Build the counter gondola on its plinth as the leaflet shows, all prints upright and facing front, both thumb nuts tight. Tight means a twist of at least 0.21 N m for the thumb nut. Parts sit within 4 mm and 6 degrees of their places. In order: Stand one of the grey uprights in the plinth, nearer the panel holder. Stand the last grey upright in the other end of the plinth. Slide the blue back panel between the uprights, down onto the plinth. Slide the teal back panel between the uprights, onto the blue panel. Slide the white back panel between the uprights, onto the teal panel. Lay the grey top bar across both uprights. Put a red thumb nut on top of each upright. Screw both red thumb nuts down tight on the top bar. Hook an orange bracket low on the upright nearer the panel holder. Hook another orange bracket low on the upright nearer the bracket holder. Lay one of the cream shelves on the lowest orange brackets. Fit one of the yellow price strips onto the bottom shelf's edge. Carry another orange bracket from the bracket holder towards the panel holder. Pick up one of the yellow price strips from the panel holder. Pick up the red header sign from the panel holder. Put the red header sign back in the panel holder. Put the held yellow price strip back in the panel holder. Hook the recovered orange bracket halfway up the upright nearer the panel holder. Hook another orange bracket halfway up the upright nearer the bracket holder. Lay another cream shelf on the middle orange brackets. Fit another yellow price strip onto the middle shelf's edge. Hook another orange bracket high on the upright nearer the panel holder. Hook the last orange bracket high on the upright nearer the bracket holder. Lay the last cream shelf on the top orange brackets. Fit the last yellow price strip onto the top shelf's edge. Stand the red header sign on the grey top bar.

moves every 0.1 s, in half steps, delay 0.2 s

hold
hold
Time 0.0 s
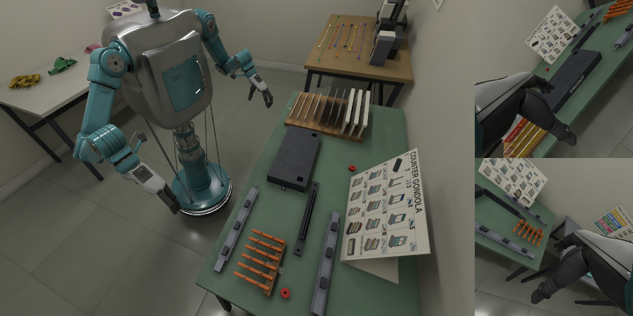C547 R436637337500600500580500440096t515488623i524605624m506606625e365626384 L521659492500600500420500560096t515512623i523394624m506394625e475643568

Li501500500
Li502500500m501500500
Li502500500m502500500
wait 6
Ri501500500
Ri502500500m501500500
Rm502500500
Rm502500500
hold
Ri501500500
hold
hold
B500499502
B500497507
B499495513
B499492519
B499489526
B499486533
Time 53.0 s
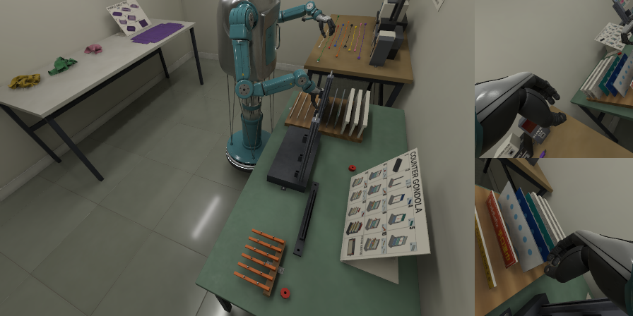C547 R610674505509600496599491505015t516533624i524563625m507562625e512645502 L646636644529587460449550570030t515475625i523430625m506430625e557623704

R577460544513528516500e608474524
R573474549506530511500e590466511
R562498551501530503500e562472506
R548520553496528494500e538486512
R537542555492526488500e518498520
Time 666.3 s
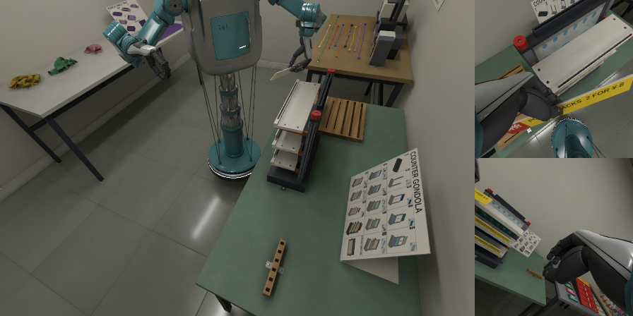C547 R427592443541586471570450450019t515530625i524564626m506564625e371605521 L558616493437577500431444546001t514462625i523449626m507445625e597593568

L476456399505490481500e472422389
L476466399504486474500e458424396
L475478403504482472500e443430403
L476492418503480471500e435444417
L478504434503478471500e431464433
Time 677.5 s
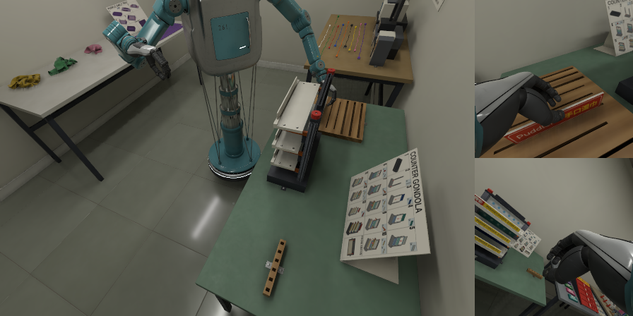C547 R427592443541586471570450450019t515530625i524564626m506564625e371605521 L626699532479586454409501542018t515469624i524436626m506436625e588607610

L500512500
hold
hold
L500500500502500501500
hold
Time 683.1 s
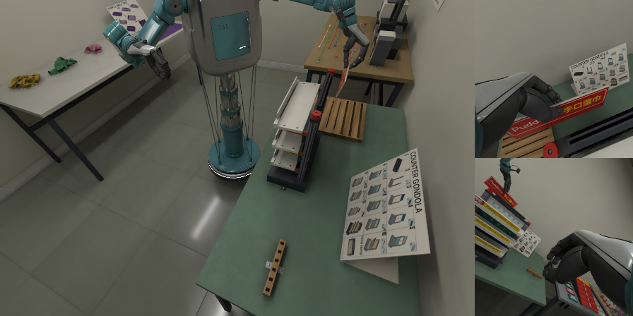C547 R427592443541586471570450450019t515530625i524564626m506564625e371605521 L601595454474592471407484534001t515462624i524447625m506446625e599565550

L442440439503500508500
L442452446501500509500
L445470458500500511500
L454492470498502512500
L464510478498502512500
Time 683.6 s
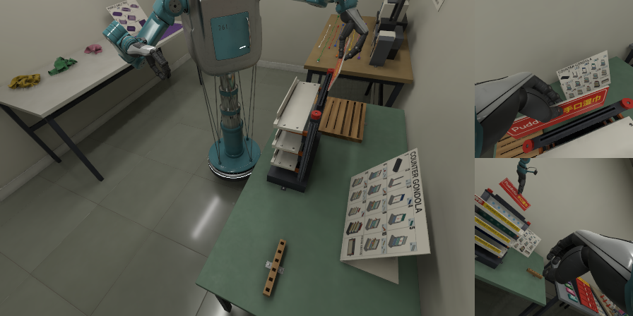C547 R427592442541586471570450450019t515530625i524564626m506564625e371605521 L587583441467590473409477534001t515462624i524447625m506446625e584555532

L480528486501500513500
L497538490503500514500
L504536495502500511500
L507524498502500507500
L504512500
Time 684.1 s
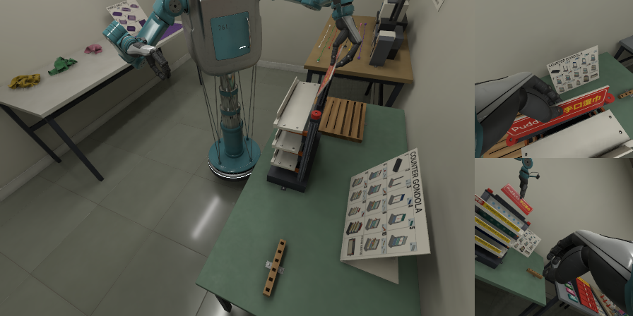C547 R427592442541586471570450450019t515530625i524564626m506564625e371605521 L582589437456586474413466535001t515462624i524447625m506446625e580558529

L500504500502500501500
L500500500
hold
hold
hold
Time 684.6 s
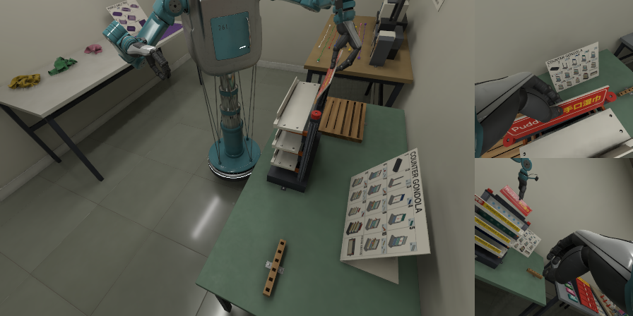C547 R427592443541586471570450450019t515530625i524564626m506564625e371605521 L582591437455586475413464534001t515462624i524447625m506446625e580558529

L500500500503498499500
L500502500505494498500
L501502498506494496500
L501502498505496498500
L501504498503498499500
L503510499
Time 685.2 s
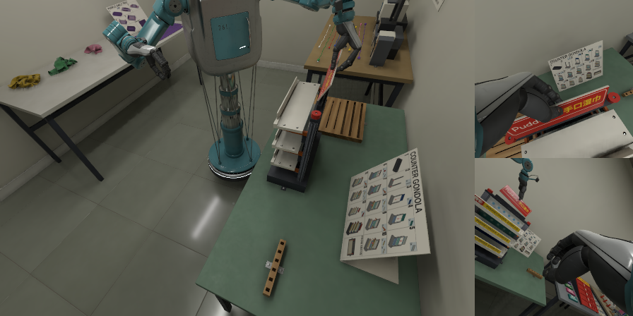C547 R427592443541586471570450450019t515530625i524564626m506564625e371605521 L583591436457587477411465530001t515462624i524447625m506446625e577557527

L505514498
L508512497
L508508497
L508506497
L507504498
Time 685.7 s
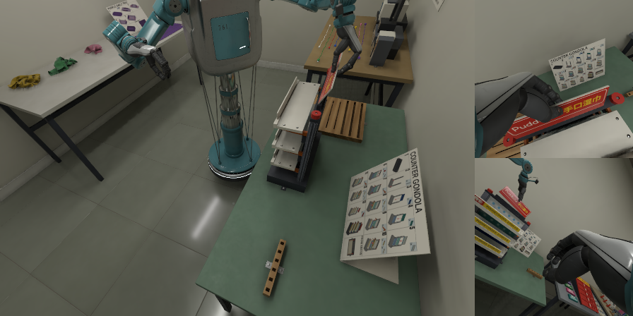C547 R427592443541586471570450450019t515530625i524564626m506564625e371605521 L584594436458588477411465529001t515462624i524447625m506446625e576558526

L505502498499500497500
L497500501495500490500e517502511
L487498506491502479500
L482498508488504476500
L481498510488504476500
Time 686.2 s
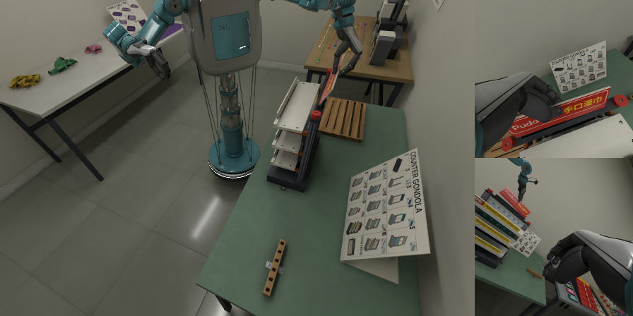C547 R427592442541586471570450450019t515530625i524564626m506564625e371605521 L584595436465590474409473531001t515462624i524447625m506445626e579559529

L482500508490502477500
L483502506491502479500
L483502506491502479500
L483504506490502481500
L487508501491502490500
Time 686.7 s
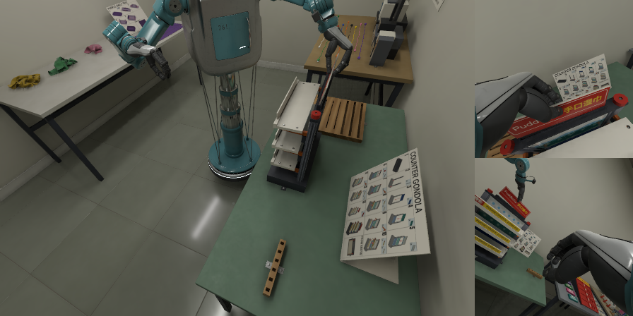C547 R427592443541586471570450450019t515530625i524564626m506564625e371605521 L580595437484593466406496535001t515462624i524447625m506446625e584562533

L493512497
L498512499495500502500
L500512504492500505500
L502512507489500506500
L503510508490500505500
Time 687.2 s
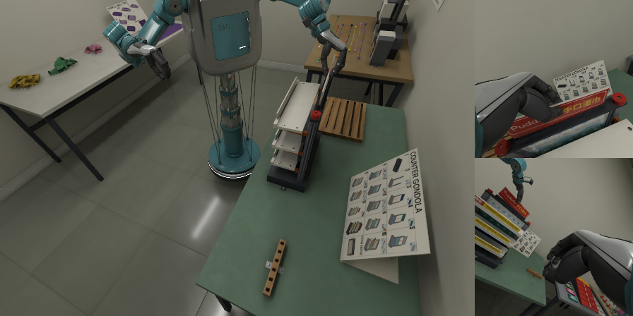C547 R427592443541586471570450450019t515530625i524564626m506564625e371605521 L578597438486590459406502535001t514462624i524447625m506446625e586565535

L502506505
hold
hold
Lt503492498i498505498m500505498
hold
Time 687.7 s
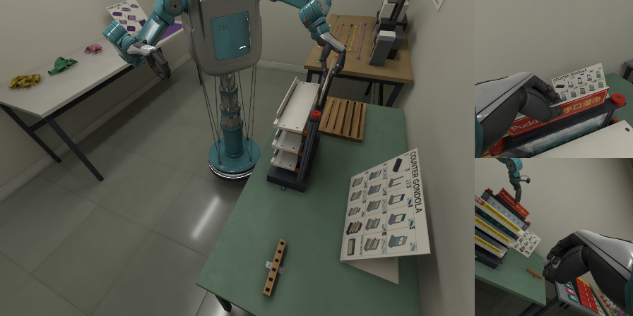C547 R427592443541586471570450450019t515530625i524564626m506564625e371605521 L579599439485588455406501535001t515462624i524447625m506446625e588567537

L500502500497500501500
L500506500
L499506502497500501500
L499506502
L500504500498500499500
hold
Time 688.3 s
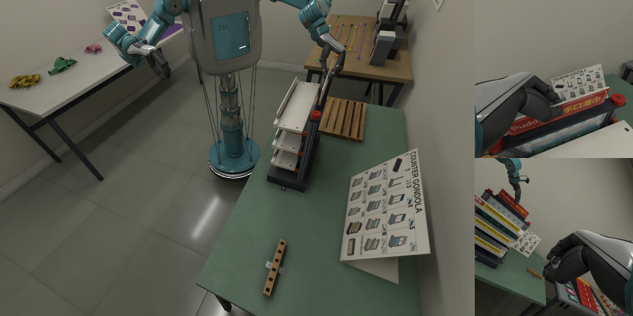C547 R427592443541586471570450450019t515530625i524564626m506564625e371605521 L579600439484587454406501535001t515462624i523447625m507446625e589569538

hold
Lt502493498i500504499m500503499
Lt501498500i500501500m500501500
Lt500501500i500499500m500499500
Lt500501500m500499500
Lt500502500i500498500m500498500
Lt500502500i500497500m500497500
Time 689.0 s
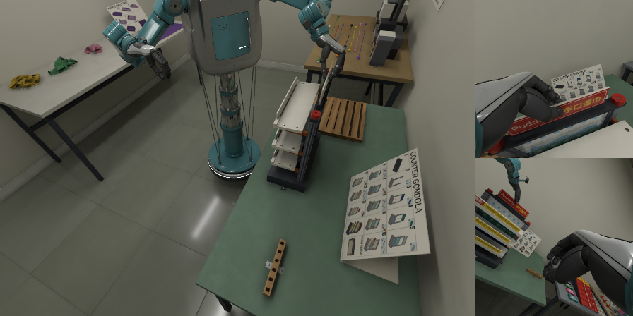C547 R427592443541586471570450450019t515530625i524564626m506564625e371605521 L579600439484587453406502535003t515464625i524446626m507445626e589569538

Lt500506500i500493500m500493500
Lt500510500i500488500m500489500
Lt501515500i500485500m500485500
Lt501517500i500482500m500484500
Lt500518500i500482500m500483500
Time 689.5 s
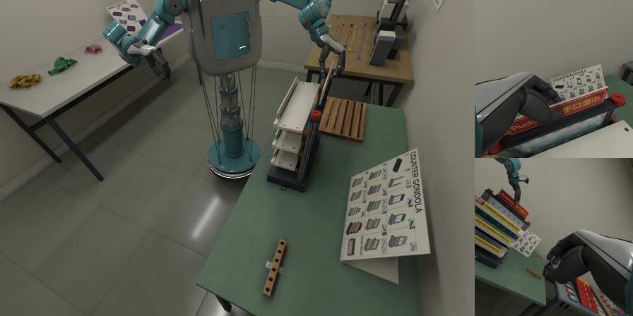C547 R427592443541586471570450450019t515530625i524564626m506564625e371605521 L579600439484587453406502535021t515472625i524436626m507435626e589569538

Lt500518500i500482500m500482500
Lt500517500i500484500m500483500
Lt500510499m500489499
hold
Lt500501500
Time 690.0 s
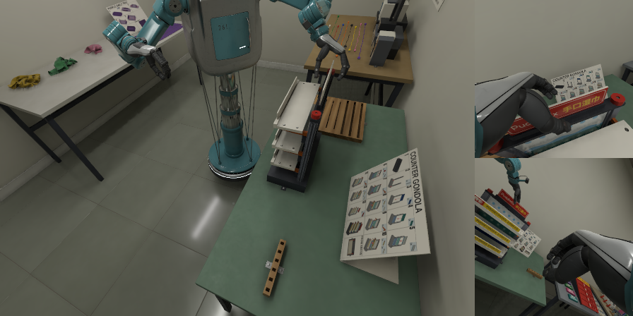C547 R427592443541586471570450450019t515530625i524564626m506564625e371605521 L579600439484587453406502535074t515498625i524409626m507408626e589569538

L500498500
L500488500
L500474500
L500456500
L497446501e501470496
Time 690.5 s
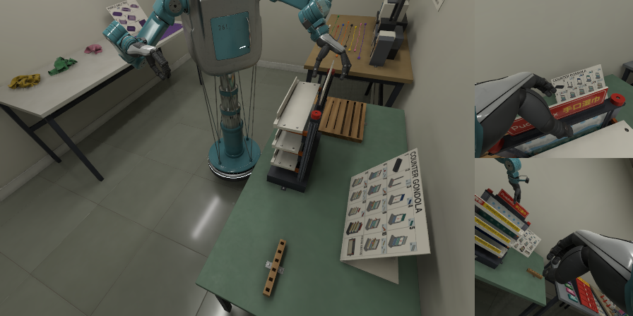C547 R427592443541586471570450450019t515530625i524564626m506564625e371605521 L579598439484587453406502535079t515501625i524406626m507406625e589568538

L485454507e500474496
L469468514e498482495
L445476526500498500500
L426478536
L416478541
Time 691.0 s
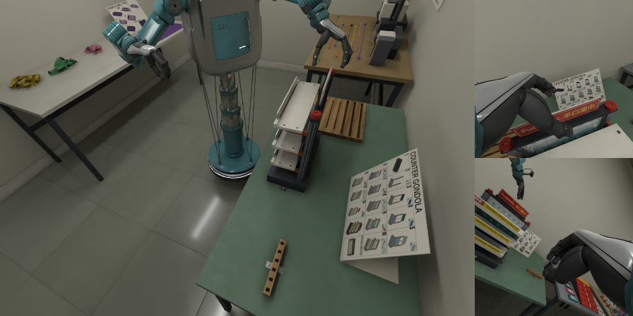C547 R427592443541586471570450450019t515530625i524564626m506564625e372605521 L574587441484587453406502535079t515500625i524406626m507406625e589562537

L416480541
L427482534
L442484527e484488485
L461490517502502501500
L477494510
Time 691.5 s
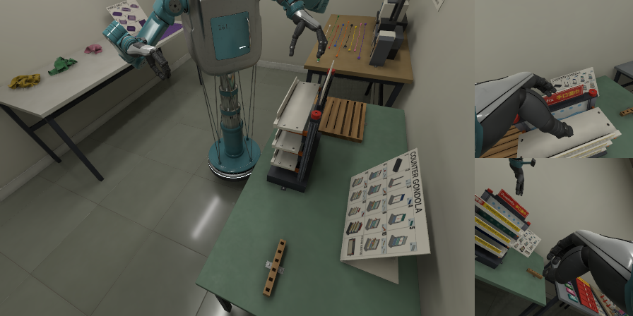C547 R427592443541586471570450450019t515530625i524564626m506564625e371605521 L554582451485587453406503534079t515500625i524406626m507406625e585561533

L490498505
hold
L500500500
hold
L500502500t500499500i500501500m500503501
L500510500t500493500i500507500m500509501
L502522501499502502500t500489500i500510500m500512500
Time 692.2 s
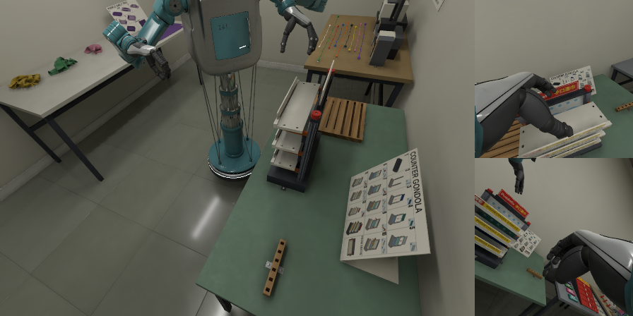C547 R427592443541586471570450450019t515530625i524564626m506564625e372605521 L549581453484587453406502535079t515500625i524406626m507406625e584560532

L504544501499506502500t500490500i500510500m500512500
L504566500499508502500t500490500i500510500m500512500
L504584500501508503500t500491500i500510500m500505500
L504592501501506503500t500492500i500505500m500505500e510544519
L502596501499504502500t500498500i500504500e506542517
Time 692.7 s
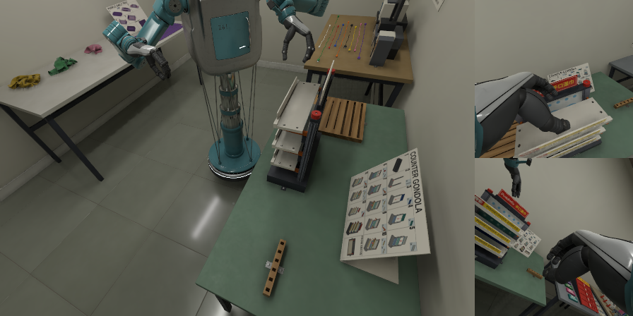C547 R427592443541586471570450450019t515530625i524564626m506564625e372605521 L550594453481587454408500540048t515486625i524422626m507423626e586569536

L500594500t500501500m500501500e501542515
L500584500500502500500t500497499i500504499m500503499
L501572498t500498500i500501500m500501500
L500558500t500498500
L500546500i500499500m500499500
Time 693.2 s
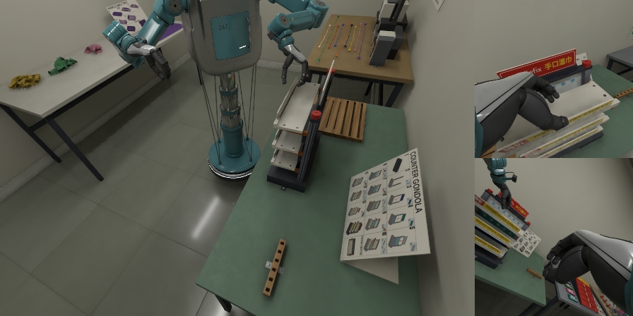C547 R427592443541586471570450450019t515530625i524564626m506564625e372605521 L550616453479587455409500542040t515482624i524427625m507426625e586579539

L500532500
L500520500
hold
L500502500
hold
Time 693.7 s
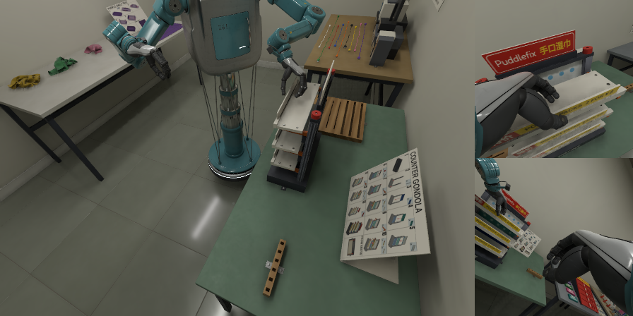C547 R427592443541586471570450450019t515530625i524564626m506564625e372605521 L550625453479587455409500542040t515481625i524426625m507426625e585583540

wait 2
L505500498
L510500495
L513500494
L511500494
L508500495
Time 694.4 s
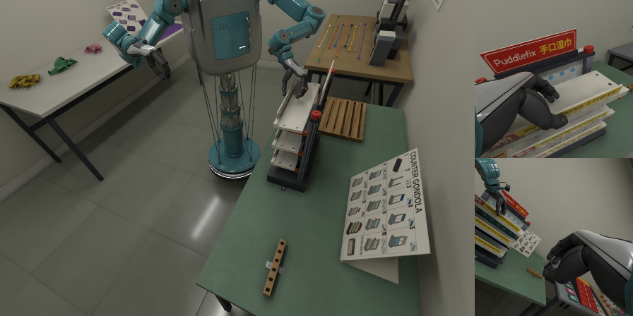C547 R427592443541586471570450450019t515530625i524564626m506564625e372605521 L552625452479587455409500542040t515481625i524426625m507426625e585583541

L505498498
L504500500
hold
hold
L500500500t500498499
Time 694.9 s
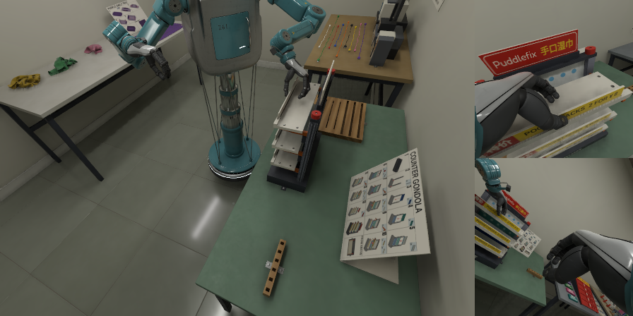C547 R427592443541586471570450450019t515530625i524564626m506564625e372605521 L553625451479587455409500542041t515482624i524426625m507426625e586583541

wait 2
L497500501
Lt500498500e503494499
L497500501
L497498501t500500501
L495498502
L493490502
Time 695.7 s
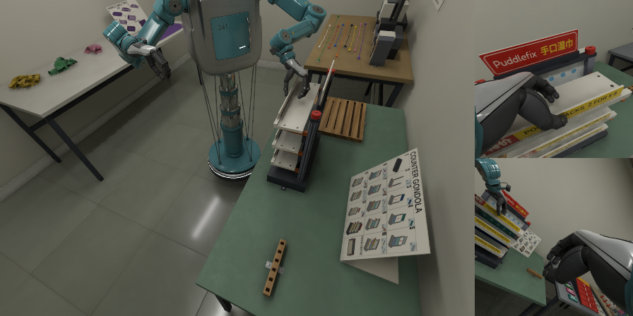C547 R427592443541586471570450450019t515530625i524564626m506564625e371605521 L552625452479587455409500542039t515480624i524426625m507426625e586582541

L492478503
L490458505
L486440508
L476424512e501464485
L466416517e495460479
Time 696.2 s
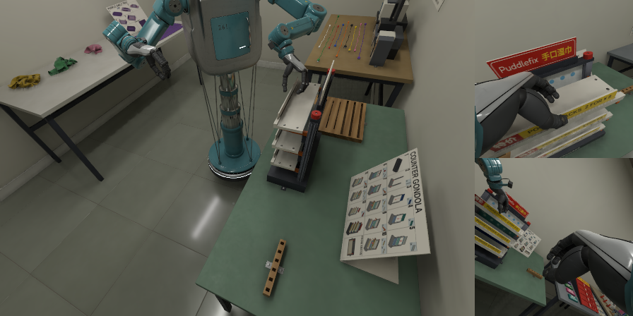C547 R427592443541586471570450450019t515530625i524564626m506564625e371605521 L550617453479587455409500542040t515481625i524426625m507426625e586579539

L451418522e485464473
L442428527e477468470
L440436528
L444444528
L453456523
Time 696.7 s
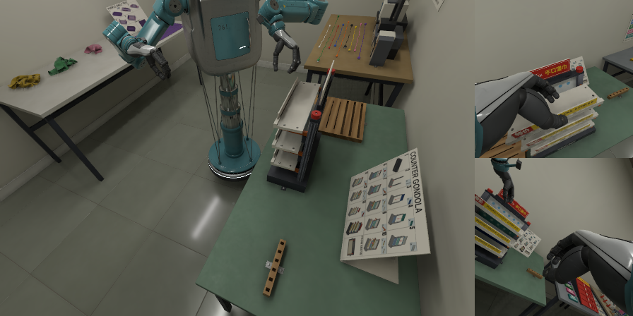C547 R427592443541586471570450450019t515530625i524564626m506564625e371605521 L535595459479587454409500542040t515481625i524426625m507426625e582570533

L464466516e483474483
L477476510e490466488
L485486507e495470492
hold
hold
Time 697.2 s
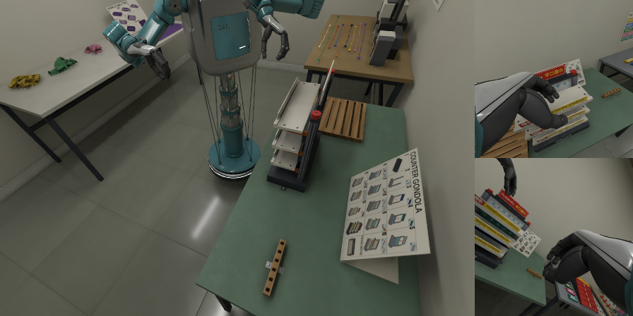C547 R427592443541586471570450450019t515530625i524564626m506564625e371605521 L528588463479587455409500542040t515481625i524426625m507426625e578563528

L500500500
hold
hold
hold
hold
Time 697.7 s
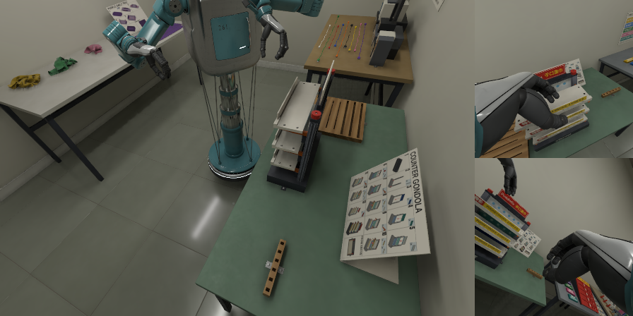C547 R427592443541586471570450450019t515530625i524564626m506564625e371605521 L528588463479587455409500542040t515481625i524426625m507426625e578563528

hold
hold
hold
hold
hold
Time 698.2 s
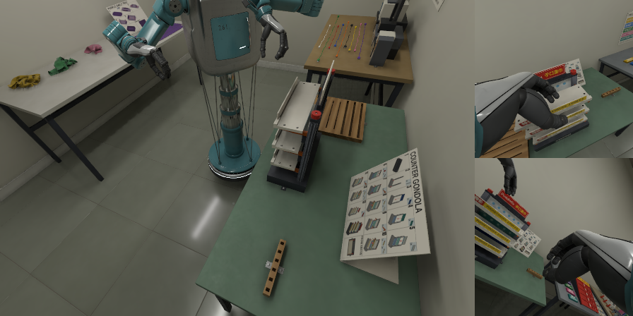C547 R427592443541586471570450450019t515530625i524564626m506564625e371605521 L528588463479587455409500542040t515481625i524426625m507426625e578563528

done
